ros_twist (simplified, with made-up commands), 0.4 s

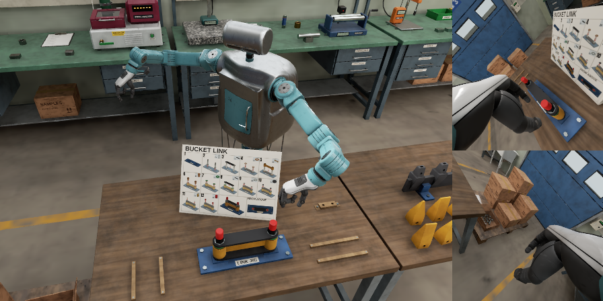R 521 -423 272, 0 0 -100, 99 -14 0, 26, tips 15 19 124, 15 75 125, 6 44 74. L 451 606 271, -1 0 -100, -79 61 1, 25, tips 15 -19 124, 16 -74 125, 6 -43 74. Base. Camera 1148 1029 1118, -53 -58 -62, -75 67 2

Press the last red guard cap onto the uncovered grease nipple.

finished: true
